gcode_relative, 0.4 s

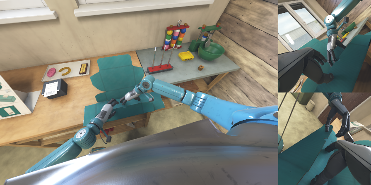R 411 -45 14, 12 1 -99, 3 100 2, 96, tips 15 -12 122, 21 106 124, 4 111 125. L 366 64 65, 47 -33 -82, -68 45 -57, 45, tips 18 -20 124, 22 -80 125, 4 -80 125. Base. Head -15 57. Camera 100 -19 607, 52 -14 -84, -27 -96 0

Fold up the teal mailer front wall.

T1 G91 G1 X0.5 Y-0.1 Z-0.1 A0.0 B0.0 C0.0 S90.3
T1 M100 (thumb) 1.3 3.0 -0.1
T1 M100 (middle) -0.6 -4.5 0.1
T2 G91 G1 X0.0 Y0.0 Z0.0 A0.0 B0.0 C0.0 S51.8
T2 M100 (thumb) -2.4 6.4 0.8
